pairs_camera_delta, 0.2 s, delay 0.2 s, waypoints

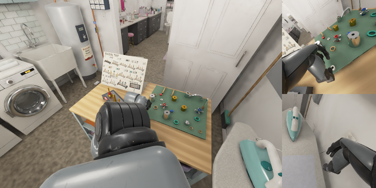R 519 464 147, 0 74 67, 92 -27 30, 34, tips 17 21 123, 26 72 125, 6 72 125, -15 72 121. L 35 119 792, 9 78 63, -49 58 -65, 16, tips 17 -24 108, 26 -69 109, 6 -44 75, -13 -41 67. Base. Head 77 43. Camera 1550, 0 -74 -68

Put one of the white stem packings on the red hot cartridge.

R: position x=+0 y=+0 z=+0 rotation rx=+0.0 ry=-0.3 rz=+0.3 grip=+1 thumb thumb_x=+0 thumb_y=+0 thumb_z=+0 index index_x=+0 index_y=+0 index_z=+0 middle middle_x=+0 middle_y=+0 middle_z=+0 ring ring_x=+0 ring_y=+0 ring_z=+0 | L: position x=-3 y=+9 z=+11 rotation rx=+0.1 ry=-0.8 rz=-0.2 grip=-1 thumb thumb_x=+0 thumb_y=-1 thumb_z=-1 index index_x=+0 index_y=+0 index_z=+1 middle middle_x=+0 middle_y=+0 middle_z=+0 ring ring_x=+0 ring_y=+0 ring_z=+0 | base forward=+0 left=+0 turn_left=+0.0
